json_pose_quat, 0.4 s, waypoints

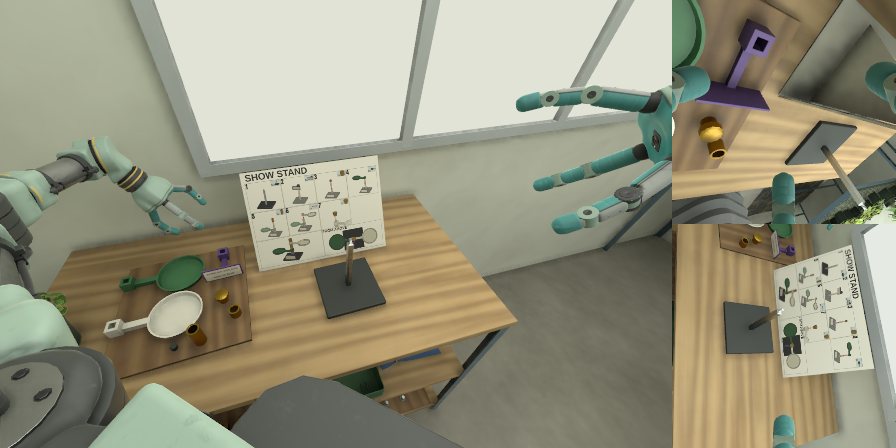R 465 -72 1353, -9 84 -54, 95 24 20, 142, tips 0 -82 147, 71 41 147, -71 41 147. L 437 637 1033, 32 -36 -87, 94 26 24, 104, tips 0 63 147, 51 -30 147, -50 -30 147. Base. Head 25 42. Camera 101 38 1520, 67 31 -67, 42 -91 0
{"right": {"position": [0.465, -0.072, 1.353], "rotation": [0.317, -0.503, -0.719, -0.359], "gripper": 0.142, "thumb": [0.000, -0.082, 0.147], "index": [0.071, 0.041, 0.147], "middle": [-0.071, 0.041, 0.147]}, "left": {"position": [0.437, 0.637, 1.033], "rotation": [0.247, 0.606, 0.755, -0.042], "gripper": 0.104, "thumb": [0.000, 0.063, 0.147], "index": [0.051, -0.030, 0.147], "middle": [-0.050, -0.030, 0.147]}, "base": [0.000, 0.000, 0.000], "head": [0.437, 0.732]}

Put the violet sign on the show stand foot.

{"left": {"position": [0.437, 0.637, 0.945], "rotation": [0.248, 0.606, 0.755, -0.038], "gripper": 0.074, "thumb": [0.000, 0.051, 0.147], "index": [0.035, -0.020, 0.147], "middle": [-0.035, -0.020, 0.147]}, "head": [0.440, 0.731]}
